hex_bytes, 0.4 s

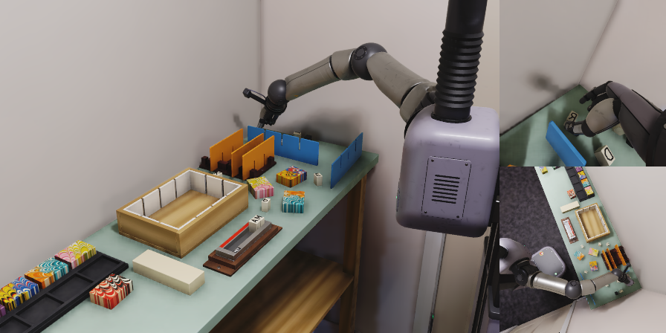R 23 684 1679, -42 90 13, 31 0 95, 27, tips 12 12 104, 13 66 105, 5 37 62, -9 34 55. Base. Camera 734, -1 44 90, 100 1 0

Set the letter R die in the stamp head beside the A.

79C7E88D1800800800C808028358018007BF801800800800800800800800800800
